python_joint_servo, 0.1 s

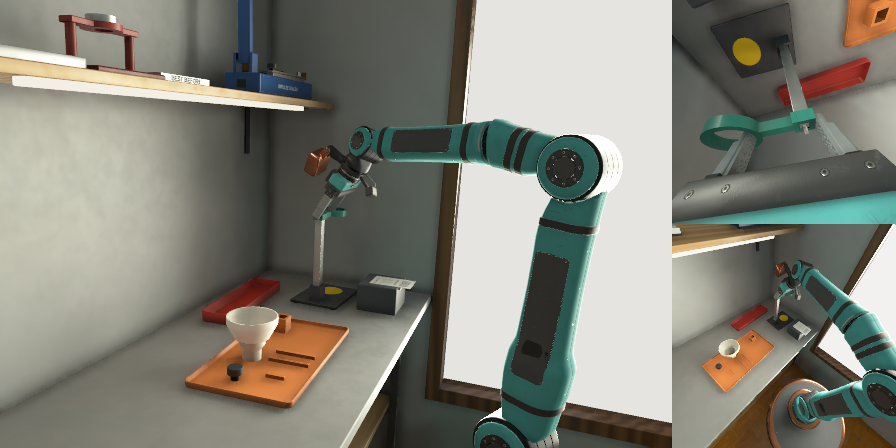R joints 2 -10 104 15 58 -30, 663 25 260, 49 21 -85, -39 92 0, 80. Camera -387 993 503, 71 -68 -19, -69 -72 4
arm.servo_j([0.037, -0.179, 1.814, 0.270, 1.005, -0.524])
arm.gripper.move(0.080)

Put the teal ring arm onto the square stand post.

arm.servo_j([0.037, -0.179, 1.815, 0.271, 1.005, -0.524])
arm.gripper.move(0.093)
